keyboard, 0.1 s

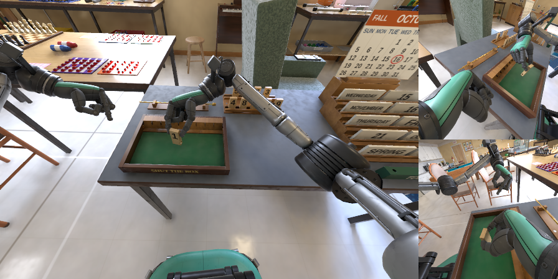R -90 305 279, -22 65 -73, -96 0 29, 13, tips 15 28 124, 15 66 126, 7 44 64, -10 42 58, -22 41 53. L -308 303 329, 52 70 -49, -58 -13 -80, 0, tips 21 -44 81, 18 -48 125, 6 -43 74, -10 -40 66, -22 -39 60. Base. Head -5 33. Camera 387, 2 77 63, 100 -3 0

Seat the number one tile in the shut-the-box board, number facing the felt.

R> f3 x13
